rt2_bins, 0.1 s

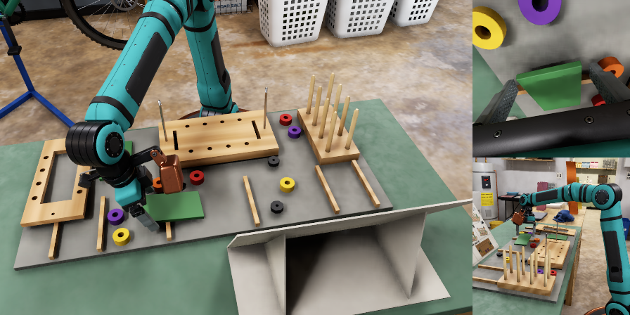R 717 -154 43, -8 29 -95, -98 -20 2, 100. Camera 1290 29 749, -72 2 -70, 4 100 -1

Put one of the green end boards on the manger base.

0 128 128 128 128 128 128 116
